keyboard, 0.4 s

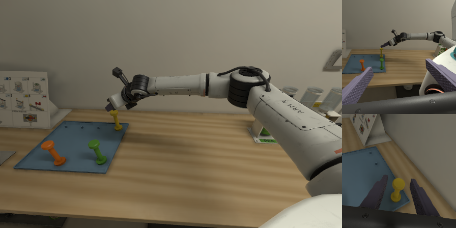R -259 342 537, -64 59 50, 62 0 79, 54. L -277 44 -150, 24 34 91, 96 -25 -16, 128. Base. Head -29 36. Camera 1369, 0 59 81, 100 0 0

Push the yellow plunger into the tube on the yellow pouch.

R> f13 w2 e1
